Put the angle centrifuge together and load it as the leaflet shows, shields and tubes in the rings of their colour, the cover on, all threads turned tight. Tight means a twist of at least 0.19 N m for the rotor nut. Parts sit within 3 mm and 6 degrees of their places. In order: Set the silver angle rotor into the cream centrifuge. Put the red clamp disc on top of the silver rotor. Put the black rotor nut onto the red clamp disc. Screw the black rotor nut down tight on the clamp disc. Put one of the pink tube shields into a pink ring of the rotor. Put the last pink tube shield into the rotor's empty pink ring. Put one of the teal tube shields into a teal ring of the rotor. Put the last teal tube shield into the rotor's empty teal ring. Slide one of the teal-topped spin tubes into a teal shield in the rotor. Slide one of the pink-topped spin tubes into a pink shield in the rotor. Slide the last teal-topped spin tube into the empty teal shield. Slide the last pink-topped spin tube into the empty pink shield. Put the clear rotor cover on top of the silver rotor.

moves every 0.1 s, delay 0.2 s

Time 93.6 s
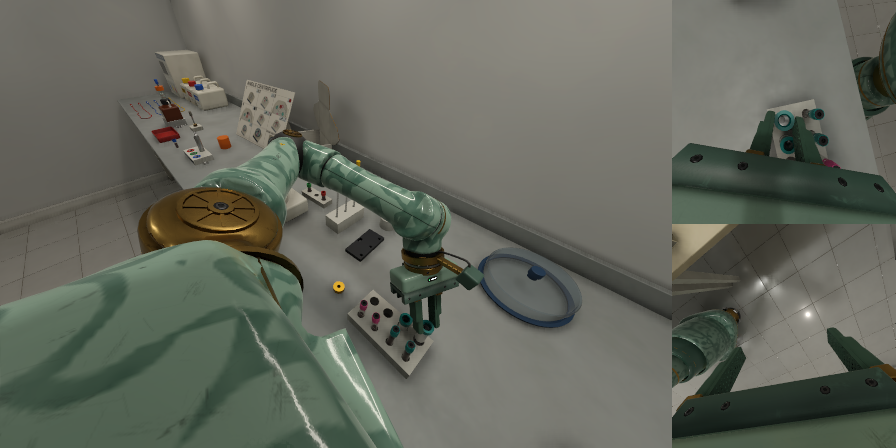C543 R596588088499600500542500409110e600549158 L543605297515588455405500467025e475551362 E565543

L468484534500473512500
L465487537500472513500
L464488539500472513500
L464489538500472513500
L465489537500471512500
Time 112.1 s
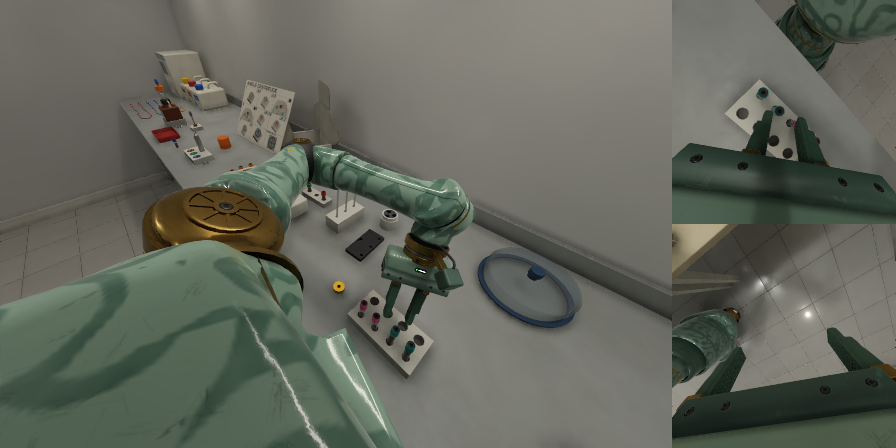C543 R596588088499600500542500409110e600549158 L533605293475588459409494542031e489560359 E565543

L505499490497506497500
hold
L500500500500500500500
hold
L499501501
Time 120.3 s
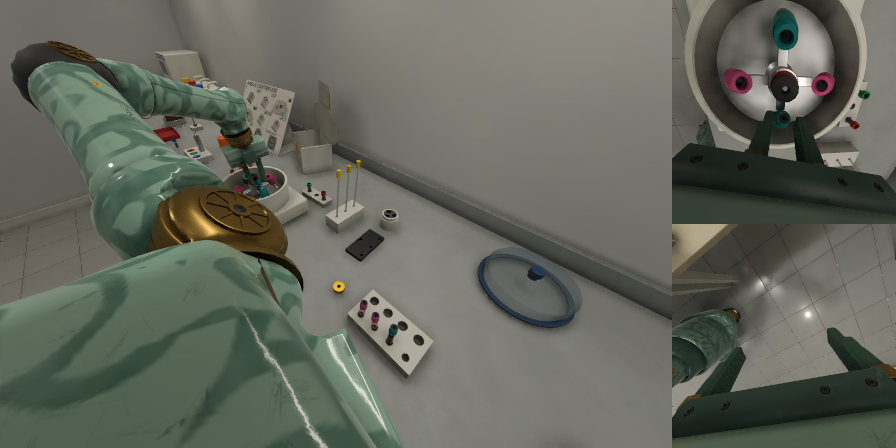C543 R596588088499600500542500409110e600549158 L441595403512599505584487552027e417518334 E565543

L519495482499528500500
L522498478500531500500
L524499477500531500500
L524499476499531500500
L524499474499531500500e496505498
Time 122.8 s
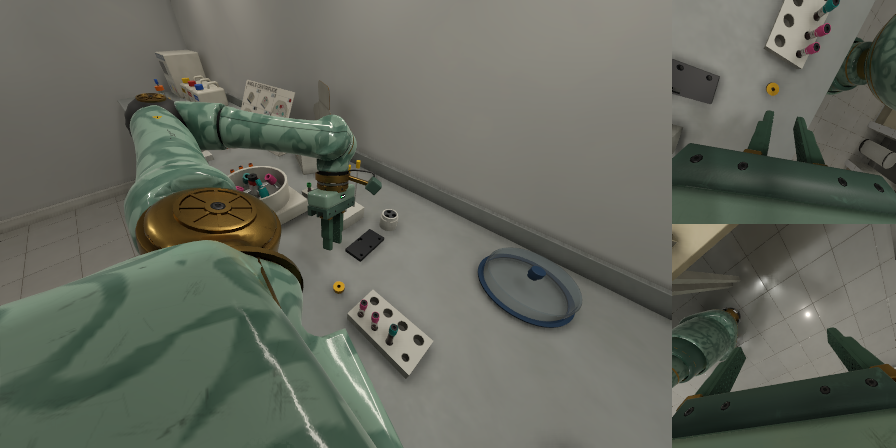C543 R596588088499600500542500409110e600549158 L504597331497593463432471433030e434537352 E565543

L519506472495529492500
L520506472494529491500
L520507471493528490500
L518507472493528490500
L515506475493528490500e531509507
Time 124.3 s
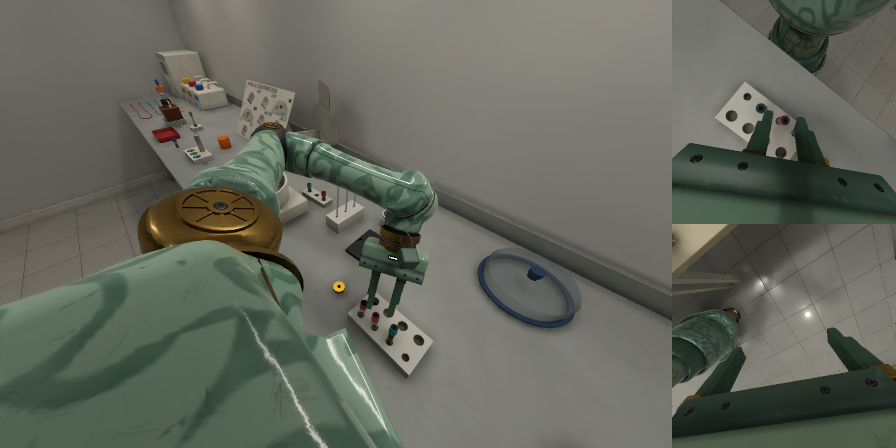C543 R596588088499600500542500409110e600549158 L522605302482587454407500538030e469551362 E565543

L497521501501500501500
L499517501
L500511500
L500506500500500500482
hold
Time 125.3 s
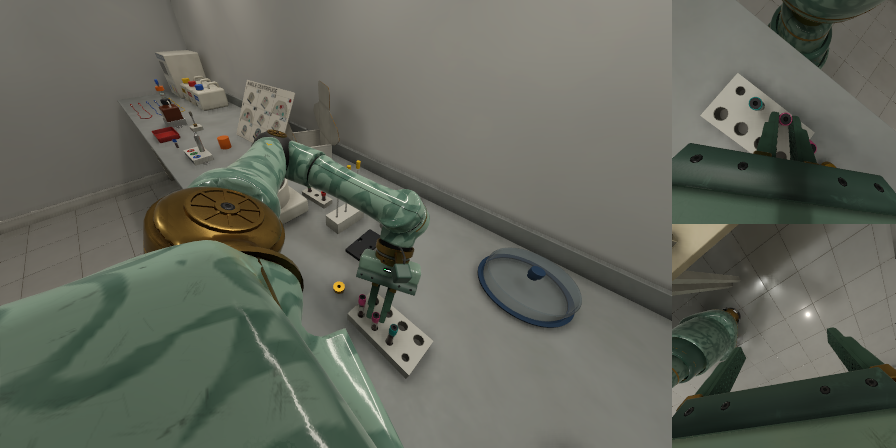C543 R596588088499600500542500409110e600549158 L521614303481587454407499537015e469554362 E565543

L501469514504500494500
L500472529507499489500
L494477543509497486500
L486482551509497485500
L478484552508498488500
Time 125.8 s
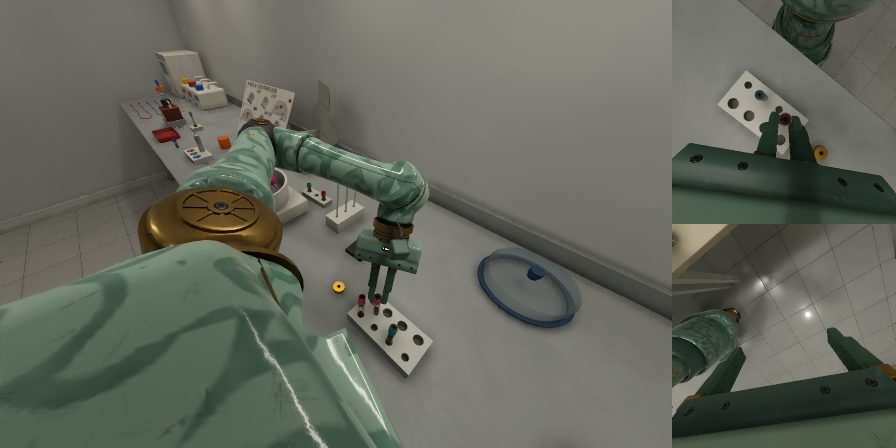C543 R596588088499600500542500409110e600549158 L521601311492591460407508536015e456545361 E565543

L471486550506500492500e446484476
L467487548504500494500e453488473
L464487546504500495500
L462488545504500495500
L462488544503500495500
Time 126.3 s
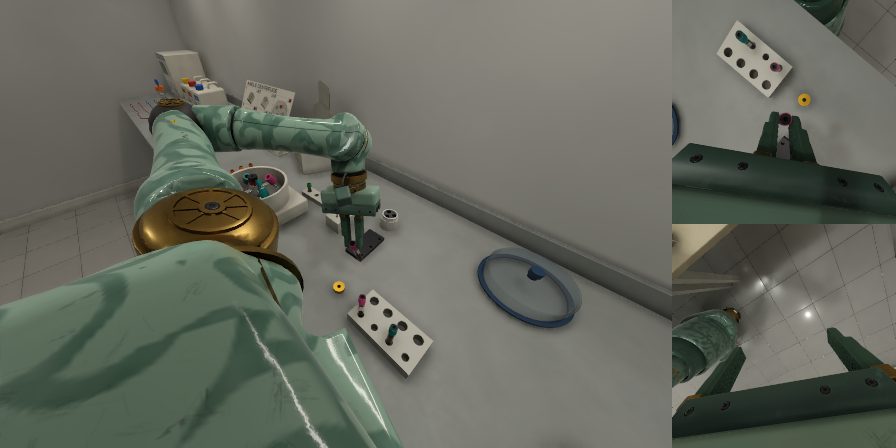C543 R596588088499600500542500409110e600549158 L505592341512595471409523535015e427536347 E565543

L460489544503500497500e476498477
L459489543503500499500e484500483
L459490542502500500500e489499488
L458490542502500500500e493499492
L457491541502500501500e496499495
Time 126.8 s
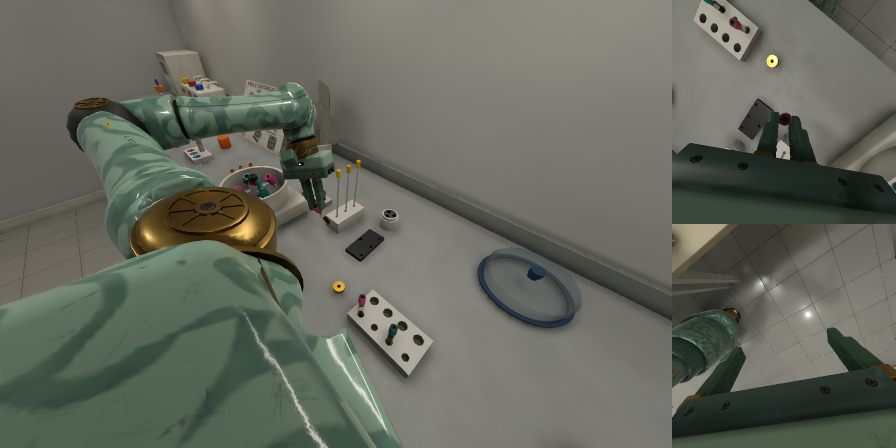C543 R596588088499600500542500409110e600549158 L484586365519595476411527536015e415534336 E565543

L457492541502499501500e499498498
L457494541503499501500e503500504
L457495542503500501500e506502508
L457498542503501502500e510503512
L458501543503501502500e514505516
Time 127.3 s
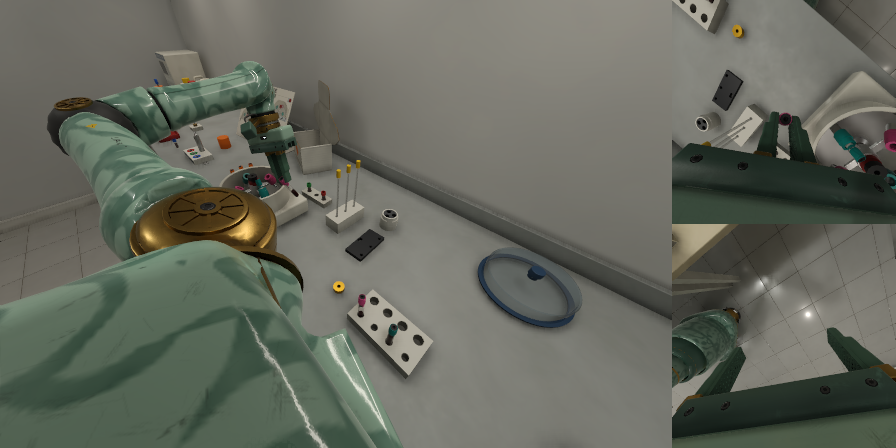C543 R596588088499600500542501409110e600549158 L463582385519596479410526536015e415534336 E565543

L460504543503502502500e519507520
L462506542503502502500e524508522
L470506534503501502500e524508521
L479505524503501502500
L490503513
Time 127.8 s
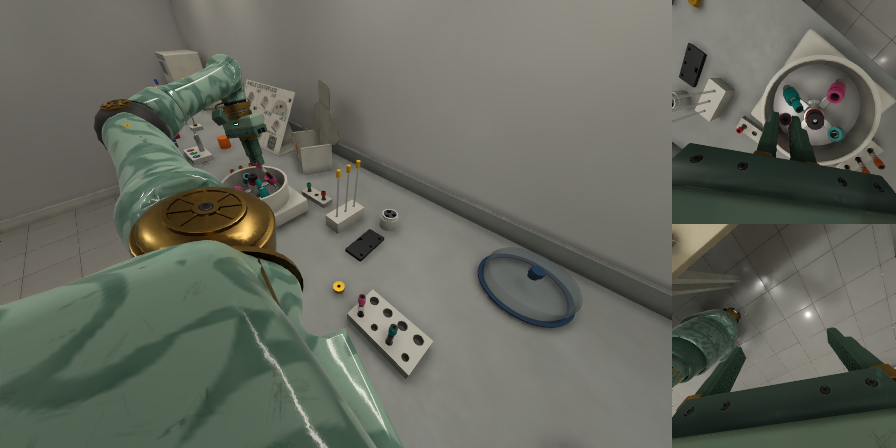C543 R596588088499600500542500409110e600549158 L439584409518597483411523540015e425537346 E565543

L498501505
hold
hold
hold
hold
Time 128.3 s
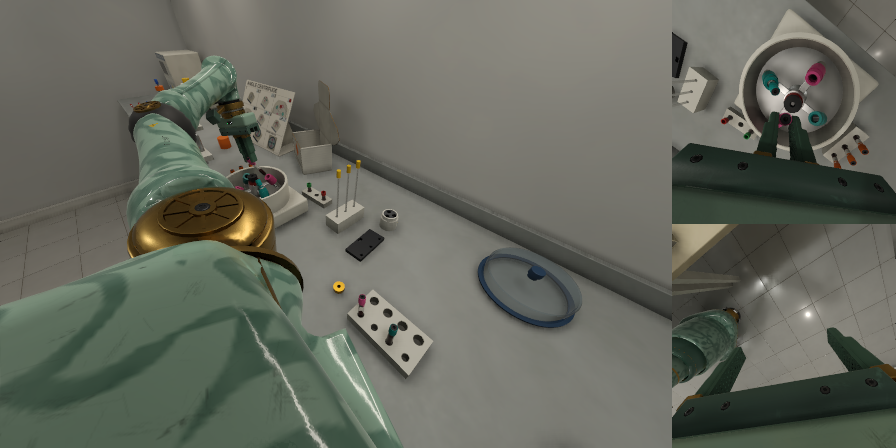C543 R596588088499600500542500409110e600549158 L437585412516598485411521541015e428538348 E565543

L503506501499501499500
L505512502
L506514504499501499500
L506513505
L507514505
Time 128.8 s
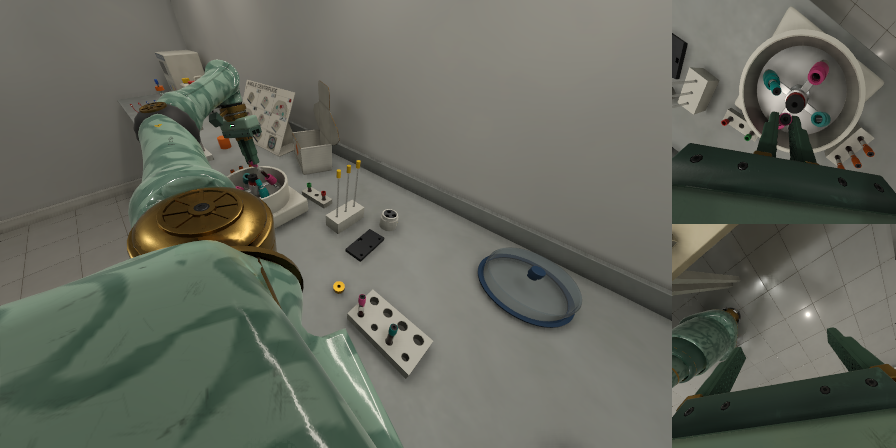C543 R596588088499600500542500409110e600549158 L438588413517597484412522542015e431539350 E565543

L506515506
L507515506
L506514506
L505511504
L503507502
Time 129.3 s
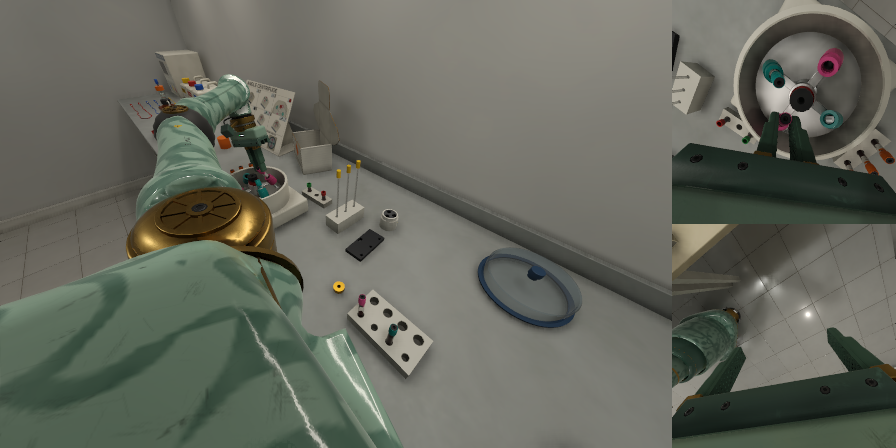C543 R596588088499600500542500409110e600549158 L442596416517597483412523542015e436541353 E565543

hold
hold
hold
L500500501500500500512
hold
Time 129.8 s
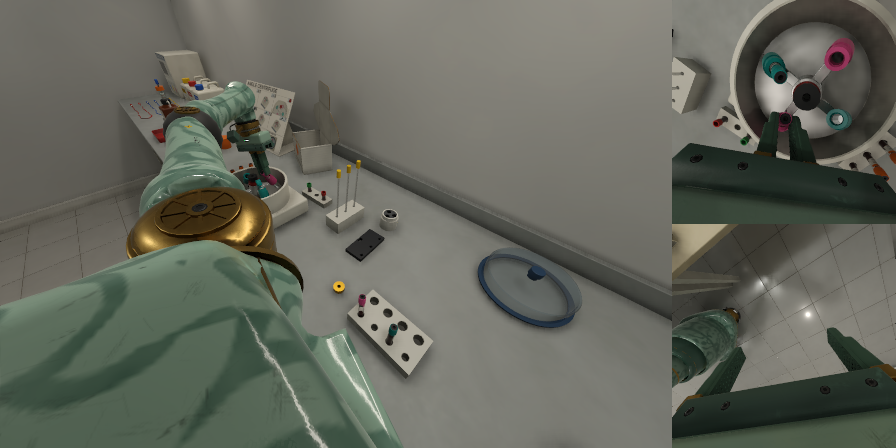C543 R596588088499600500542500409110e600549158 L443599417517597483412523542015e437541354 E565543

hold
hold
L497493497
L493482493
L498479484499499501500
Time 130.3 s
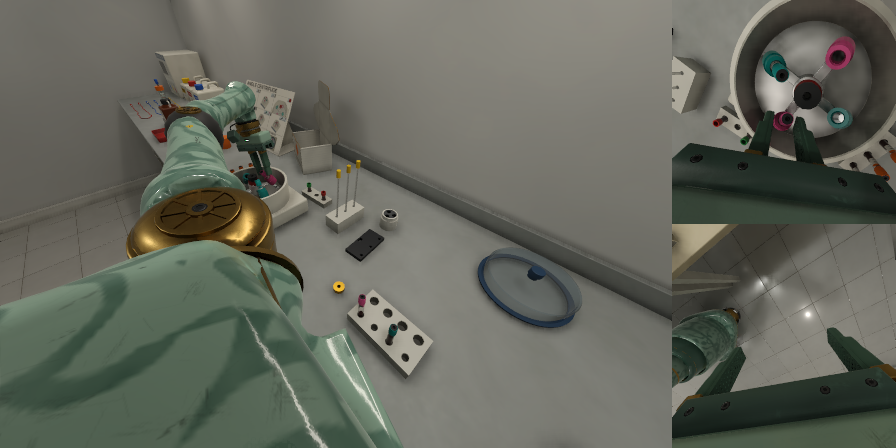C543 R596588088499600500542500409110e600549158 L443598417517597483412523542027e436541353 E565543

L514483473498499502500
L529489465496500503500
L537493460495499504500
L539495458495499504500
L539496458494499503500
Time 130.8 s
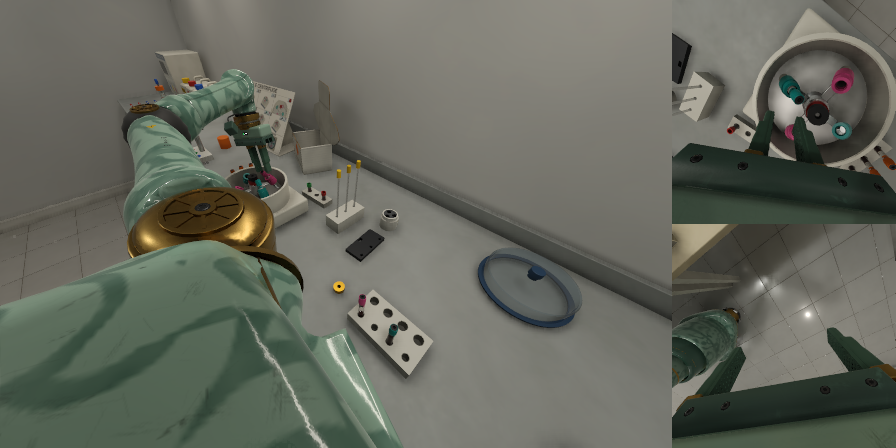C543 R596588088499600500542500409110e600549158 L450590404513597480411520540027e423537344 E565543

L539498457494498503500e496495496
L538500456494497504500
L537502455495496504500
L535505454495495504500
L534506454495495504500
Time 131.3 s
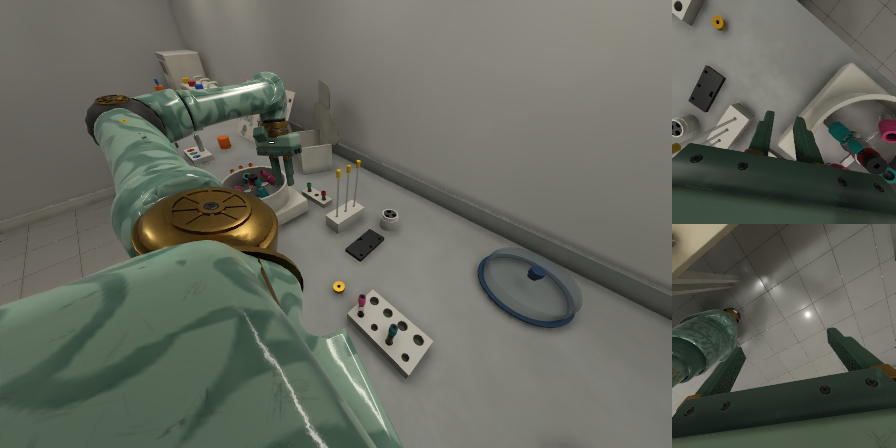C543 R596588088499600500542500409110e600549158 L470589381506596473408516535027e420533341 E565543

L534508454495496504500e506501506
L534509454495497504500
L533509454495498503500
L533509453495498503500
L533510453495499503500
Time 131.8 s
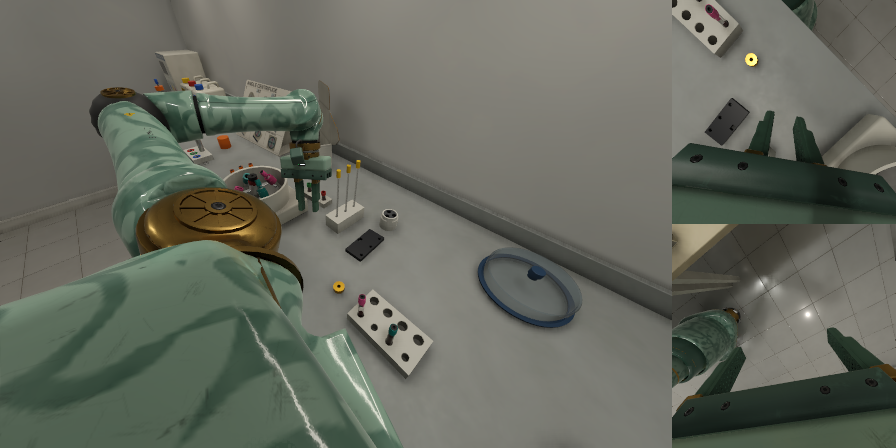C543 R596588088499600500542500409110e600549158 L488593357499594466404510528027e424532345 E565543

L533511453495499503500
L533511453495499502500
L532510453495499502503
L532509453495499503500
L533509453496498503500
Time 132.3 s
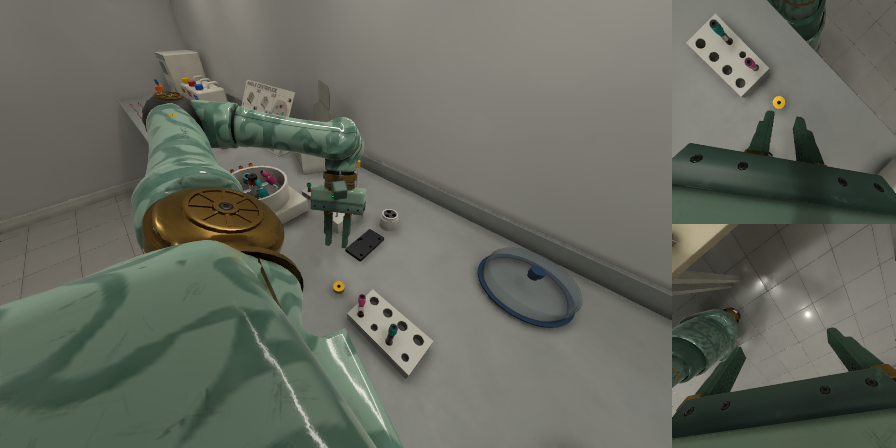C543 R596588088499600500542500409110e600549158 L507599329494591458403505525028e439538355 E565543

L532509453496498502500
L531508452497498502500e549521512
L529507454497498502500
L525506460497498501500
L520505469498498501500
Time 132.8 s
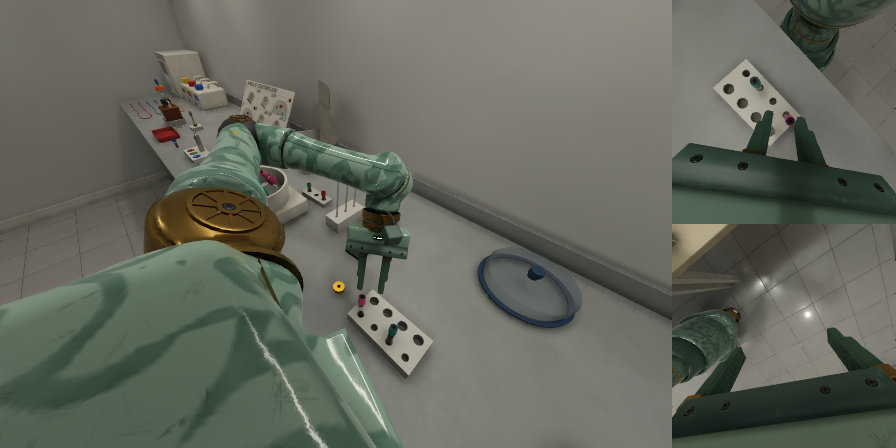C543 R596588088499600500542500409110e600549158 L522603307490588454403501523030e464550362 E565543

L512503480499499501500
L505501491
hold
hold
L500509501499500499500
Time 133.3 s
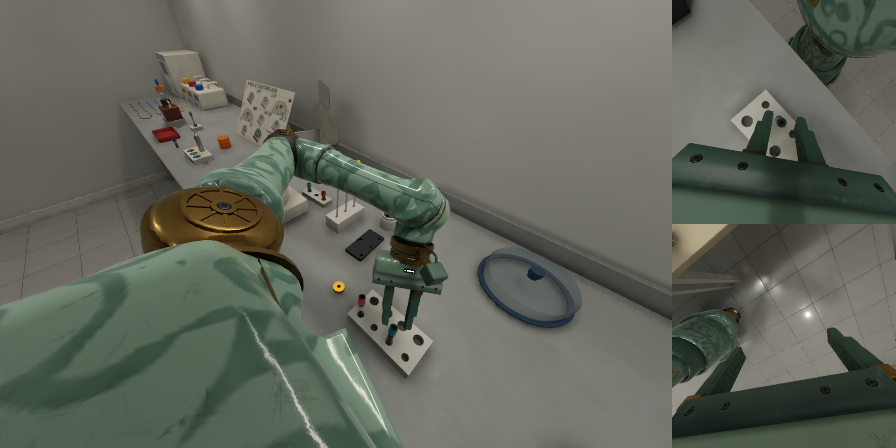C543 R596588088499600500542500409110e600549158 L529605295489587452402499521030e475554362 E565543

L500518503
L500520503
L500517501
L499511499
L499506500500500500482
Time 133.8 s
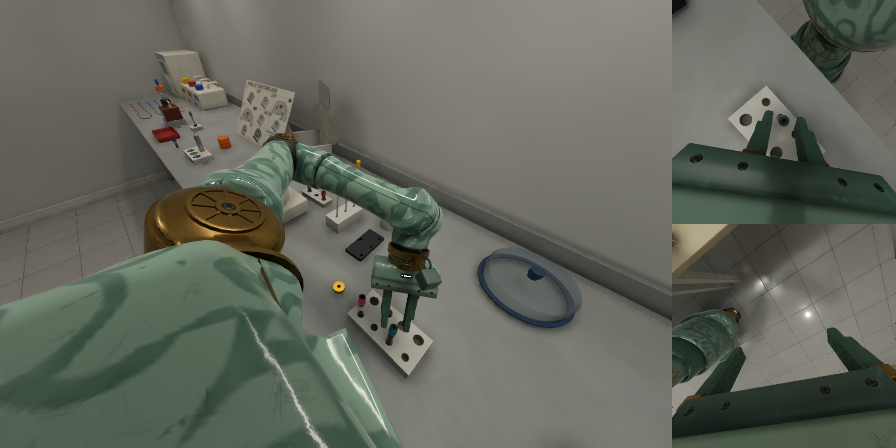C543 R596588088499600500542500409110e600549158 L529613296490586451402500521030e474557361 E565543

hold
L500500500
hold
L500498500
L500486500500500500495
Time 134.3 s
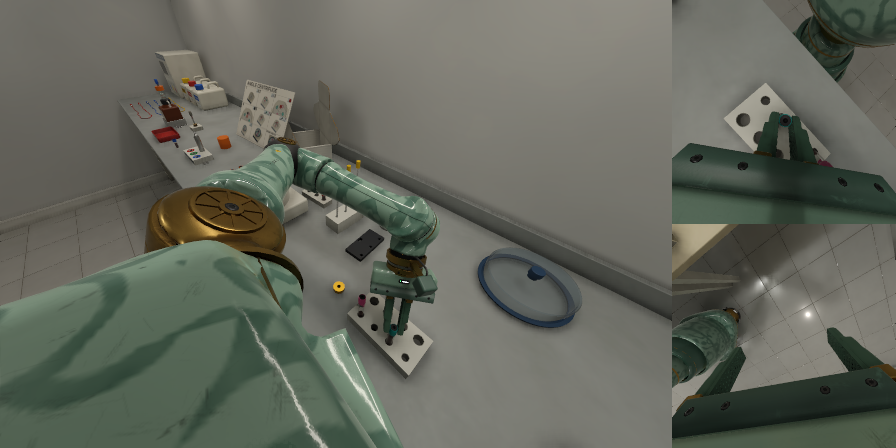C543 R596588088499600500542500409110e600549158 L529615296490586451402500521015e474558361 E565543

L499472502500499500500
L494469514502496499500
L488471527504493498500
L483477540506490498500
L479481549507488498500
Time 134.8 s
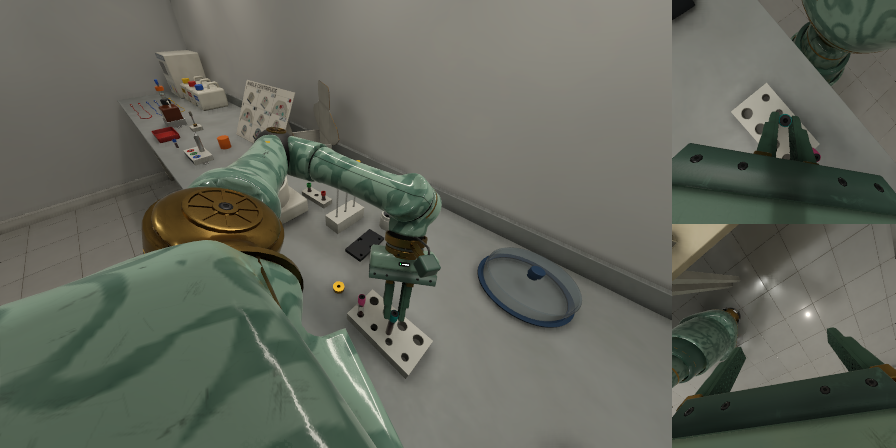C543 R596588088499600500542501409110e600549158 L527602302494588453401502515015e466550362 E565543

L476483553508488498500
L474484552508489498500
L473484552507492498500
L471484552506495497500e461487478
L468485551505496497500
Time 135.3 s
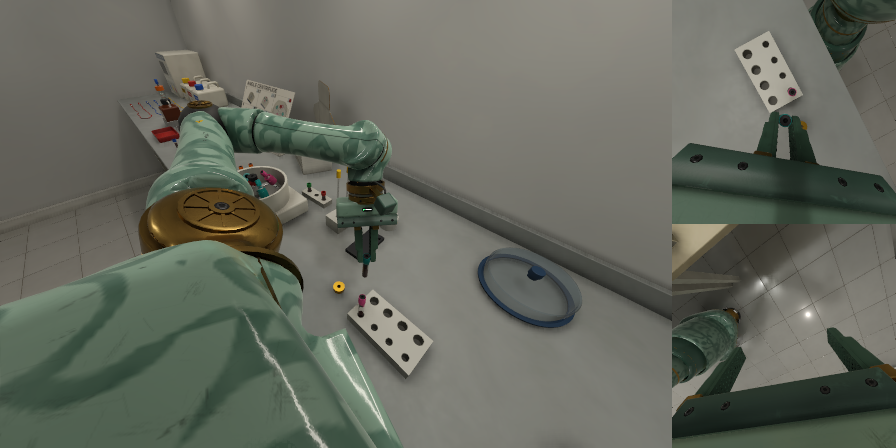C543 R596588088499600500542501409110e600549158 L514593330508593465400506495015e438538354 E565543

L466485549505496498500
L464486547505496499500
L461487546505496499500
L459489544505495501500e480496481
L457490543506494503500
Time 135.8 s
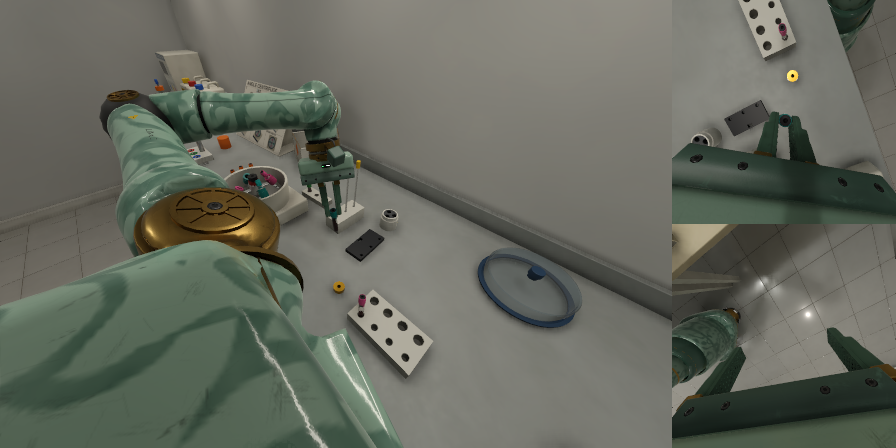C543 R596588088499600500542501409110e600549158 L496585356515595474401512488015e421532342 E565543

L456491543506493504500
L455490543506492505500
L454491542506493505500e494497493
L453491541506493504500e496500495
L453492541506493504500e498501498
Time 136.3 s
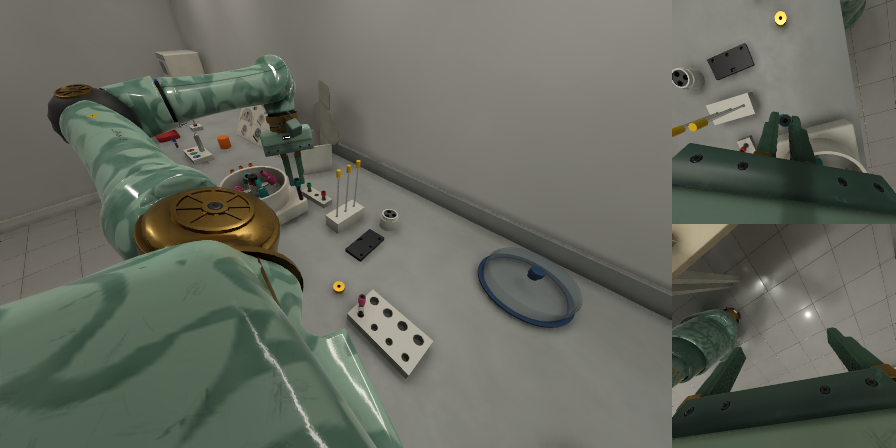C543 R596588088499600500542501409110e600549158 L472579379512598485403508476015e415530335 E565543

L453493541506493505500e501501501
L453495541507491505500e503502504
L452497541507490506500e505504507
L453503540505491508500e510505513
L456511536502493511500e516506518
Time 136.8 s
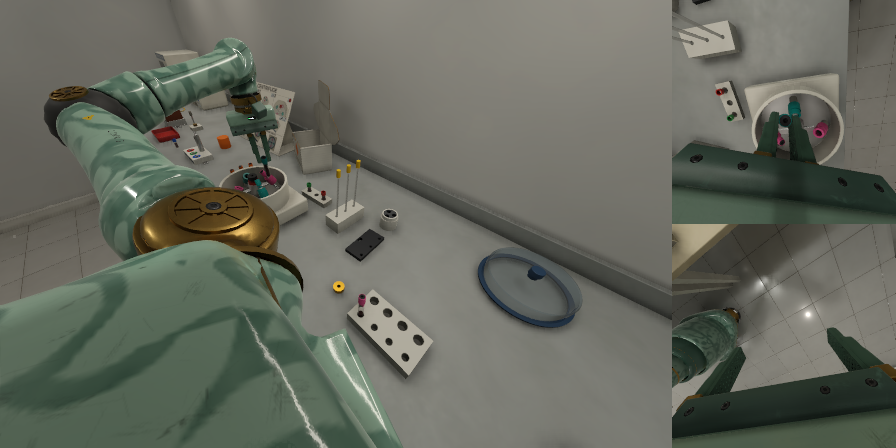C543 R596588088499600500542501409110e600549158 L447576400506600497408505462015e415531336 E565543

L469519526501493512500
L483523516501493511500
L492516507501496507500
hold
hold
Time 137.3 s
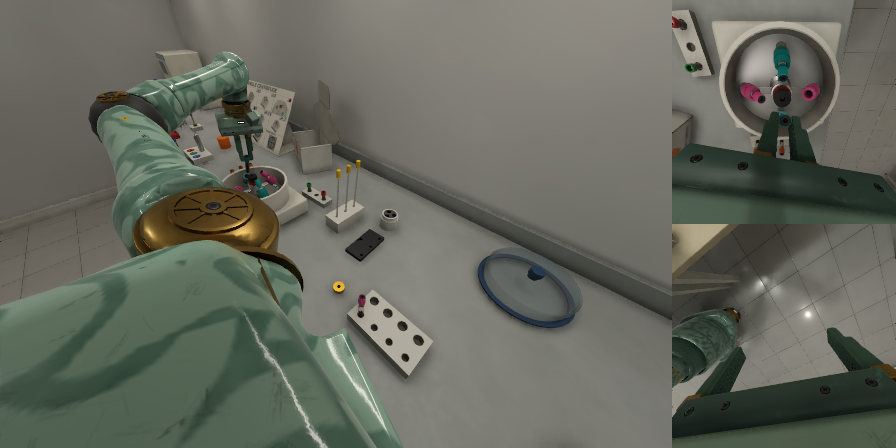C543 R596588088499600500542500409110e600549158 L433584412490599499413490451015e422533343 E565543

hold
L499506503500499501500
L497512505501499502500
L495514505
L494513505500499500500
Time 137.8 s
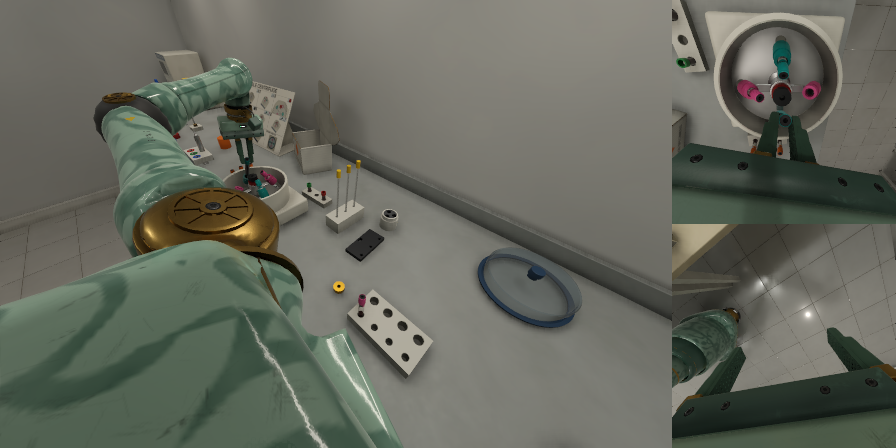C543 R596588088499600500542500409110e600549158 L432587413488599499414489450015e422534343 E565543

L493514506
L493515506500498500500
L493515506
L494514506501498500500
L495511504
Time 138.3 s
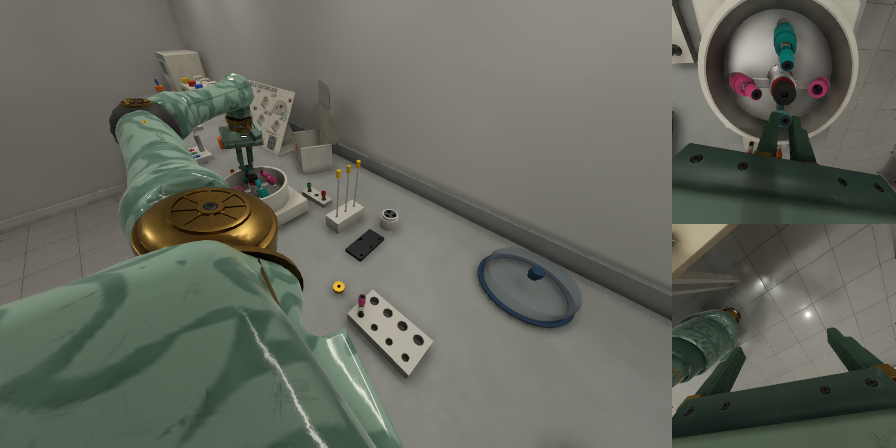C543 R596588088499600500542500409110e600549158 L429595417488599499415489448015e425537346 E565543

L497507502
L498503501
hold
L500499500
hold
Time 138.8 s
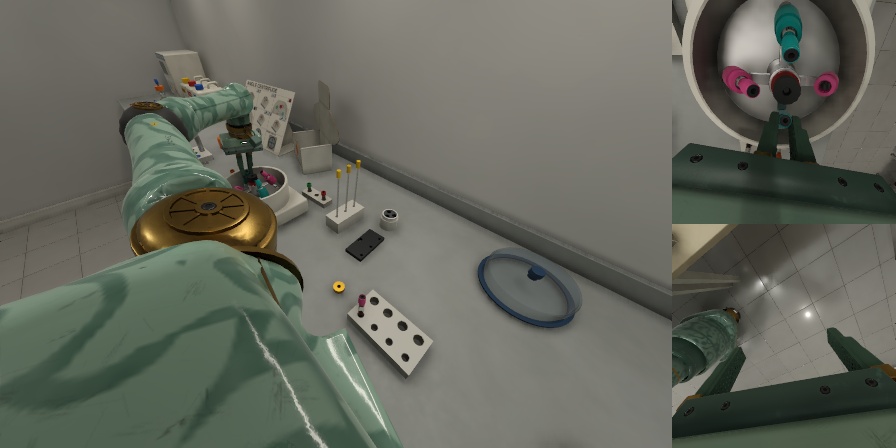C543 R596588088499600500542500409110e600549158 L427599418488599499416490447015e426538347 E565543

hold
hold
L500500500500500500512
hold
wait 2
L502493497
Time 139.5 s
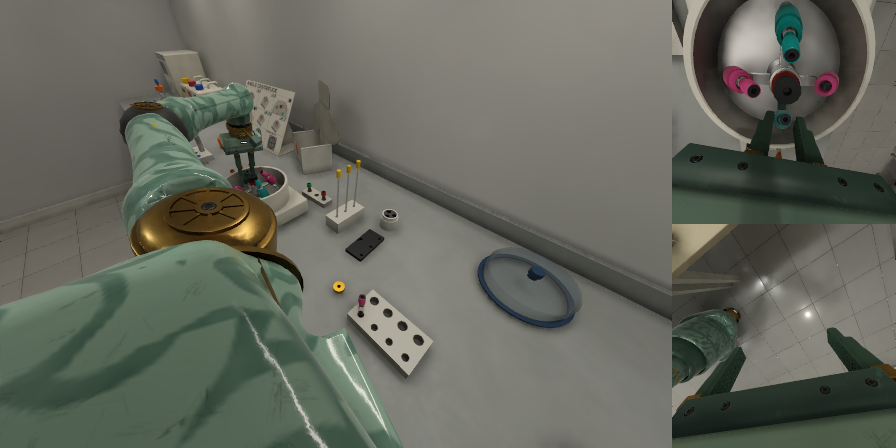C543 R596588088499600500542500409110e600549158 L427599418488599499416489447027e426538347 E565543

L507481491
L517478481498501500500
L528485470496503501500e487492488
L537493463494504502500e489491488
L541498459493505501500e493491492
L543501456492507500500e497491496
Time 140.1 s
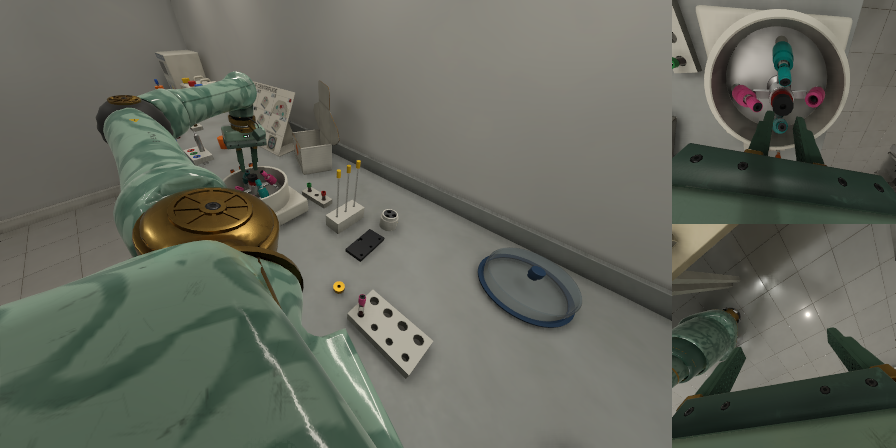C543 R596588088499600500542500409110e600549158 L437591408487599497414487450027e420533341 E565543

L544503456490509500500e501493500
L543506456489509500500e506495505
L543508456488510499500e509497508
L543508455488511499500e511500510
L542508454488510499500e513502512
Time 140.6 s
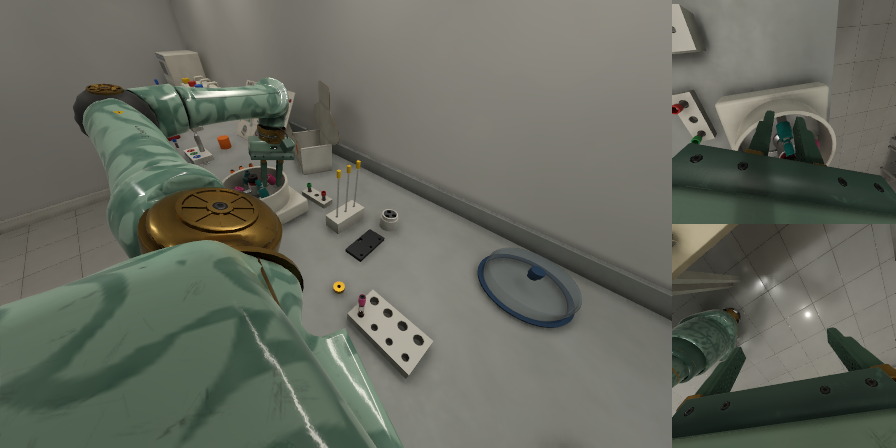C543 R596588088499600500542500409110e600549158 L460592385483597484408478466027e421530341 E565543

L541508453489510498500e515503513
L541508453490511497500e515507513
L540509452490512496500
L540509452490512495500
L538508452490511495503
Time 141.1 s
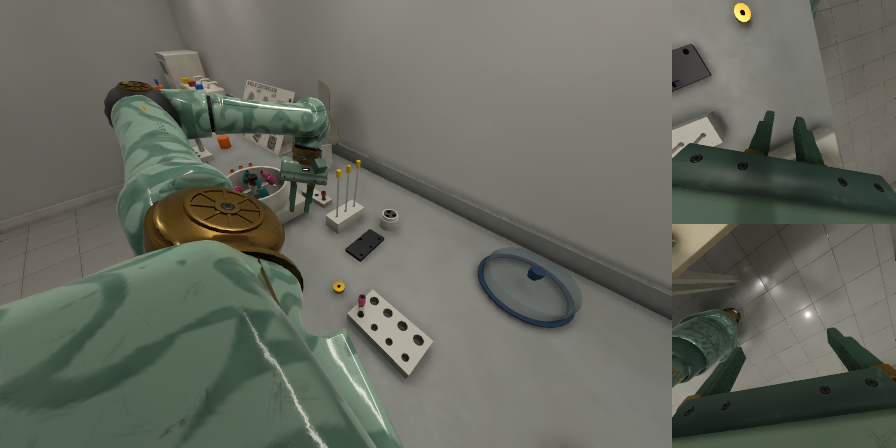C543 R596587088499600500542500409110e600549158 L482596360481593470403477490027e429532348 E565543

L537508450490512495500
L536508449491512494500
L535508450492512494500
L533508449493513493500
L531508448493513492500
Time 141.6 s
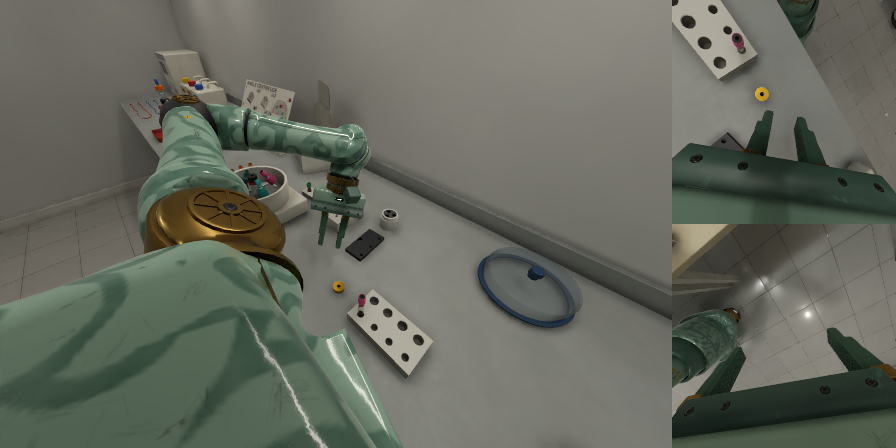C543 R596587088499600500542500409110e600549158 L501601334480589459402485515030e443540356 E565543

L526506454493511493500
L520504464494509494500e527512507
L513503477497506496500
hold
hold
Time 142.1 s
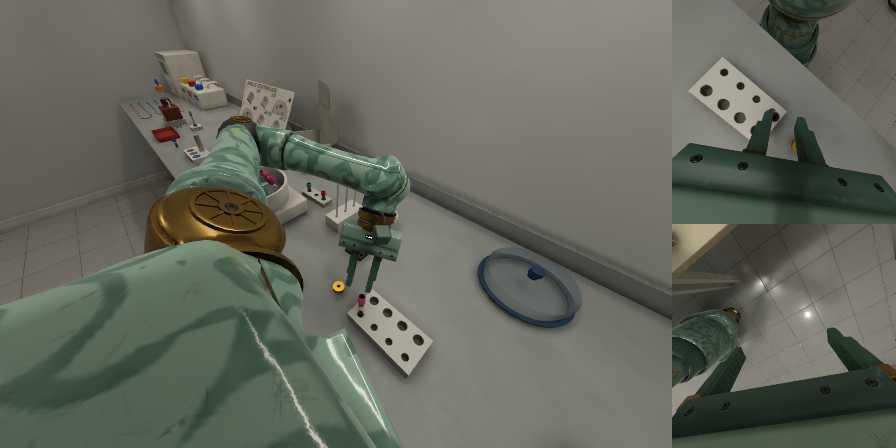C543 R596587088499600500542500409110e600549158 L514604311481587454407498536030e458548361 E565543

hold
hold
L500508504499500499500
L500516507
L500520505
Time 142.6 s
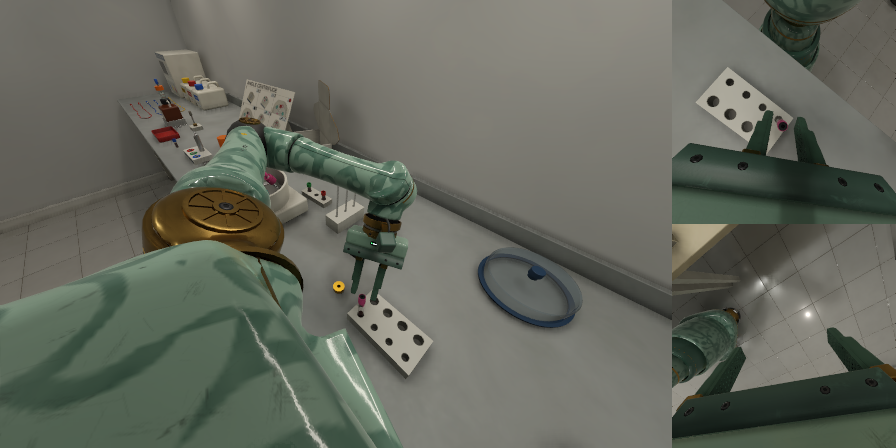C543 R596587088499600500542500409110e600549158 L515605310481587454407499537030e458548361 E565543

L500519502
L500513500
L500506500500500499482
L500502500
L500500500500500500500
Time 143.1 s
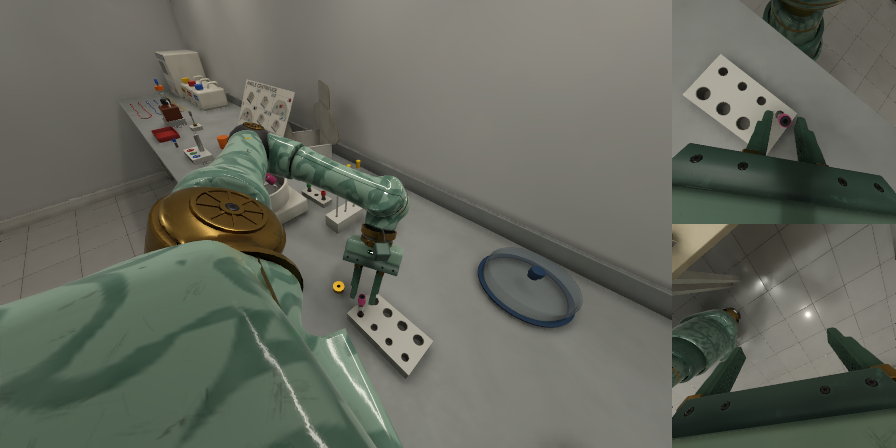C543 R596587088499600500542500409110e600549158 L515614312481586453407500537030e459551361 E565543

L499500500500500500495
L499498500
L499486500
L499473502501499501500
L494468510503494502500
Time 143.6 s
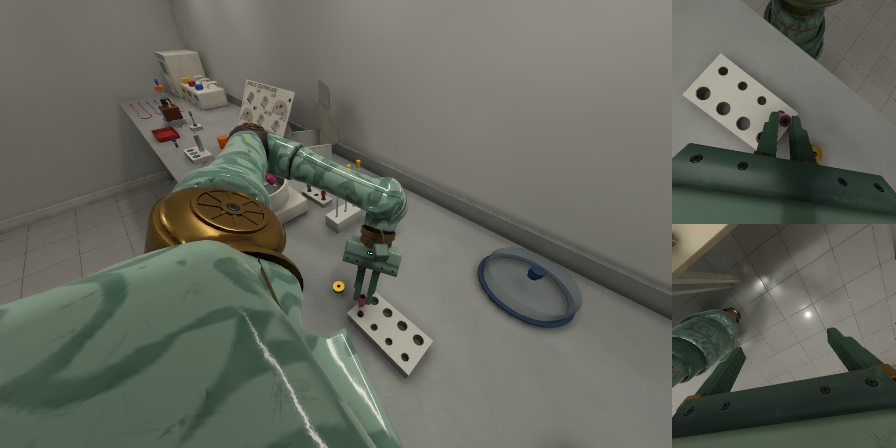C543 R596587088499600500542500409110e600549158 L515612312482586453407501537015e458550361 E565543

L488471520505487504500
L481474533508479507500
L476478542511474508500
L473480544511473508500
L472481544511472508500
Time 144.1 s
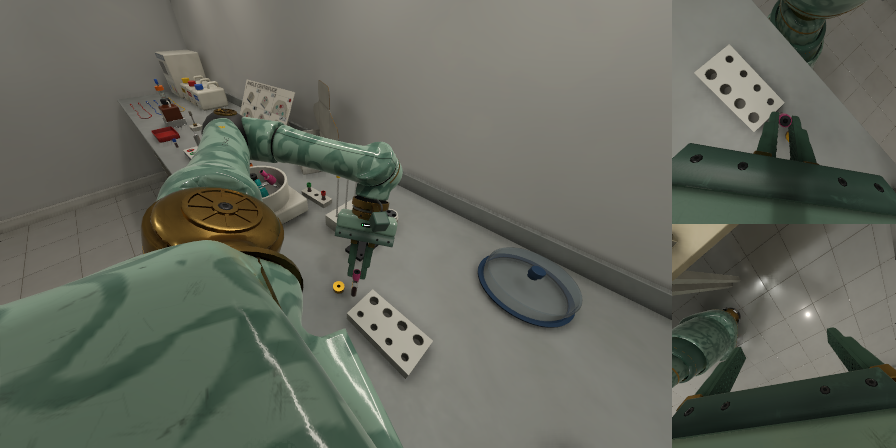C543 R596587088499600500542500409110e600549158 L510598323487590458401492513015e443540357 E565543

L472481543510471507500
L471482542509470507500
L469483542509470506500e473485478
L466483544509469506500e476487478
L464485543509469506500e480486479
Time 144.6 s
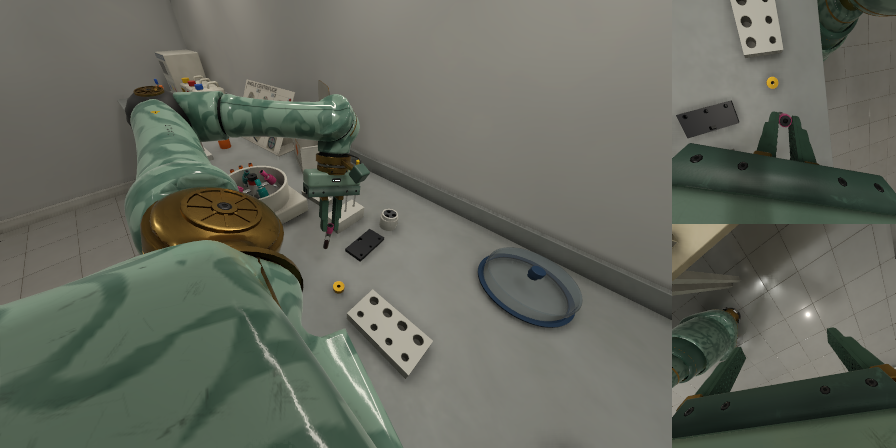C543 R596587088499600500542500409110e600549158 L494588346495595470411482458015e426530345 E565543

L462489542508469506500e484485481
L461493540507469506500e486488483
L459495538506469505500e489491485
L458498537505469505500e492492488
L458501536505469505500e495492491
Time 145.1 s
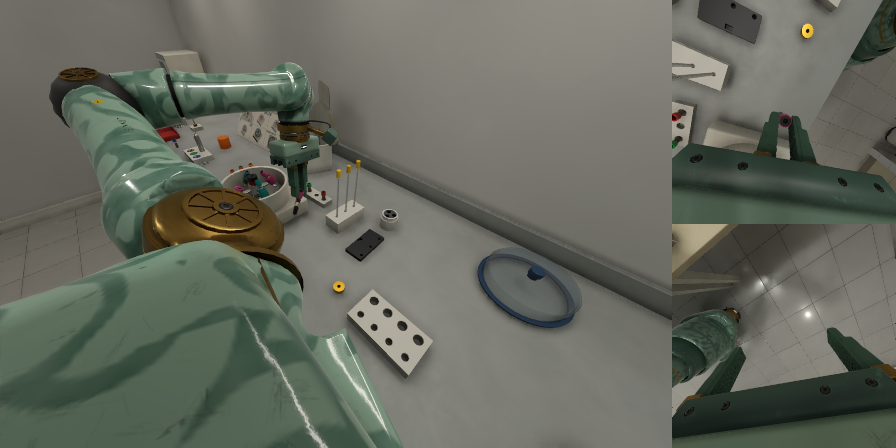C543 R596588088499600500542501409110e600549158 L472582371499598482457484411015e417524335 E565543

L459502535505469505500e497495494
L459502536505468505500e499497497
L459503537505468504500e503498503
L458504539504469504500e506500508
L460505538503469504500e510502512
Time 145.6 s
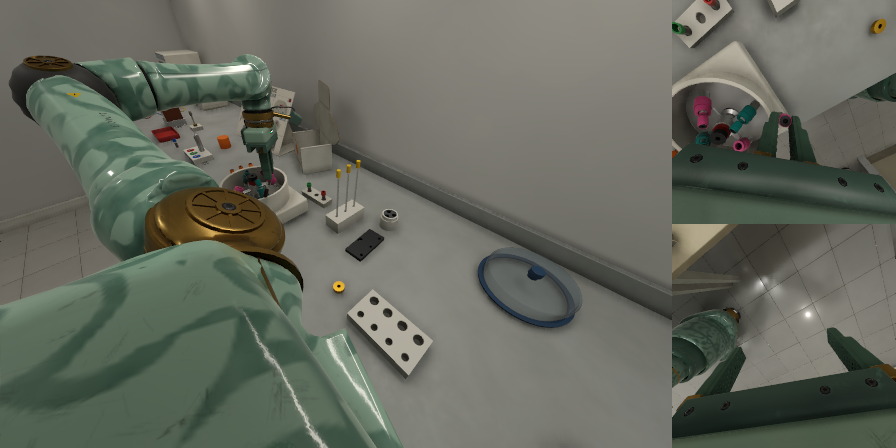C543 R596588088499600500542500409110e600549158 L452582388500599489510489401015e415521333 E565543

L464505535503471504500e512503514
L472504528503476503500e511504513
L480503520503483503500e509503511
L489502511502491502500e505503506
hold
